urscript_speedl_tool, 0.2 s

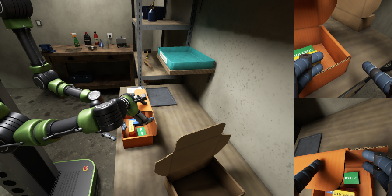R 4 383 478, 60 64 48, 27 39 -88, 69, tips 0 -45 145, 12 41 146, -12 42 147. L -133 512 468, 79 43 -43, -45 -6 -89, 68, tips 0 43 145, 12 -42 147, -12 -43 147. Base. Camera 599, 1 55 84, 100 -1 0

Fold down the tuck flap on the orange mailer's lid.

speedl(in_tool([0.051, 0.015, -0.026, -0.63, -0.16, -1.41]), a=5) # right
rq_move(122) # right
set_thumb([0.000, 0.008, 0.000]) # right
set_index([0.000, 0.000, 0.000]) # right
set_middle([0.000, 0.000, 0.000]) # right
speedl(in_tool([0.002, -0.002, -0.002, 0.00, 0.00, 0.00]), a=5) # left
rq_move(118) # left
set_thumb([0.000, 0.000, 0.000]) # left
set_index([0.000, 0.000, 0.000]) # left
set_middle([0.000, 0.000, 0.000]) # left
set_base([0.000, 0.000, 0.00])
